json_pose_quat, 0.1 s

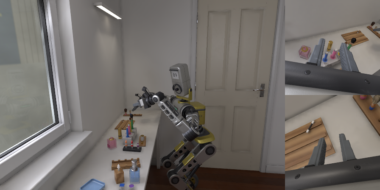R 448 -358 121, 58 -32 -74, -49 -87 -1, 29. L 470 247 335, 59 -72 -36, -77 -64 0, 32. Base. Camera 583 1533 678, -12 -97 -21, -99 13 -3
{"right": {"position": [0.448, -0.358, 0.121], "rotation": [0.087, 0.903, -0.238, 0.346], "gripper": 0.029}, "left": {"position": [0.470, 0.247, 0.335], "rotation": [0.241, 0.746, -0.353, 0.511], "gripper": 0.032}, "base": [0.000, 0.000, 0.000]}

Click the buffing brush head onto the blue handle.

{"right": {"position": [0.443, -0.422, 0.110], "rotation": [0.133, 0.867, -0.345, 0.333]}, "left": {"position": [0.470, 0.247, 0.334], "rotation": [0.241, 0.746, -0.352, 0.511]}}
